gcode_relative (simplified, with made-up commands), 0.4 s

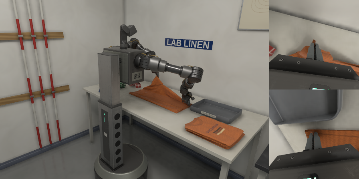R 526 -405 28, 53 0 -85, -85 0 -53, 4. L 642 98 196, 56 0 -83, 0 -100 0, 4. Base. Camera -986 -1258 736, 64 69 -32, 73 -68 1

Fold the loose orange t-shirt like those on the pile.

T1 G91 G1 X0.0 Y0.0 Z0.0 A0.0 B0.0 C0.0 S1.0
T2 G91 G1 X56.3 Y-0.3 Z-18.7 A-0.2 B-1.6 C0.0 S0.5
